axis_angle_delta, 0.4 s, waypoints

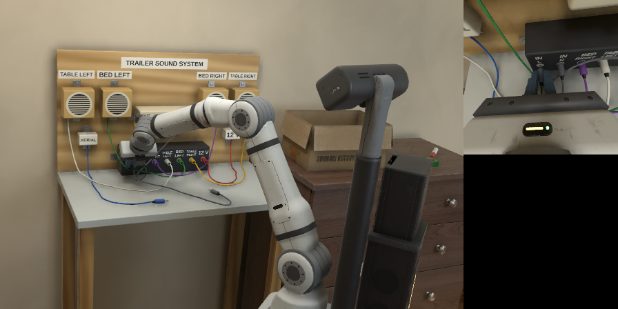R 727 -204 54, 54 -46 -71, -66 -76 -1, 12. Base. Camera -257 1293 686, 37 -88 -31, -91 -41 9

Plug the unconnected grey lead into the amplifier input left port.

position: 0.7 -0.6 0.0; rotation: -0.61 0.68 -0.40 0.3; gripper: 0.0
base: 0.0 0.0 0.0
